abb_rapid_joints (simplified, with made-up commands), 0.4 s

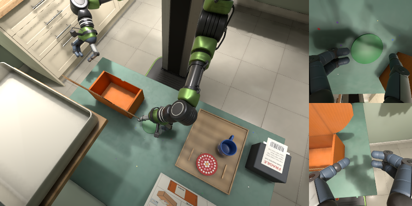R joints 21 -16 116 53 -78 52, 501 -255 151, 71 -2 -70, -3 -100 0, 45, tips 0 -32 129, 12 31 131, -12 30 130. L joints 8 18 65 50 -80 88, 597 190 27, 6 -16 -99, 25 -95 17, 93, tips 0 80 144, 12 -31 131, -12 -31 131. Torso joints 718. Base. Camera 765 316 753, -33 -23 -91, -48 88 -5
T_ROB_R: MoveAbsJ [21.0,-16.0,115.6,53.3,-77.9,52.1], v10, fine, tool0;
T_ROB_R: g_MoveTo 45.0;
T_ROB_R: Set_thumb [0.0,-31.7,129.5];
T_ROB_R: Set_index [11.5,30.7,130.8];
T_ROB_R: Set_middle [-11.5,30.1,130.4];
T_ROB_L: MoveAbsJ [8.4,18.3,64.7,50.2,-79.8,87.6], v10, fine, tool0;
T_ROB_L: g_MoveTo 93.4;
T_ROB_L: Set_thumb [0.0,79.5,143.7];
T_ROB_L: Set_index [11.5,-30.9,131.0];
T_ROB_L: Set_middle [-11.5,-31.0,130.9];
Set_torso [717.9];
Set_base [0.0,0.0,0.0];

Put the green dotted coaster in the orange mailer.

T_ROB_R: g_MoveTo 45.4;
T_ROB_R: Set_thumb [0.0,-31.7,129.4];
T_ROB_R: Set_index [11.5,30.8,130.7];
T_ROB_R: Set_middle [-11.5,30.8,130.3];
T_ROB_L: MoveAbsJ [8.1,20.5,57.1,50.5,-76.9,84.8], v80, fine, tool0;
T_ROB_L: g_MoveTo 93.6;
T_ROB_L: Set_thumb [0.0,79.4,143.7];
T_ROB_L: Set_index [11.5,-31.0,131.3];
T_ROB_L: Set_middle [-11.5,-30.9,131.2];
Set_base [0.1,0.0,0.0];
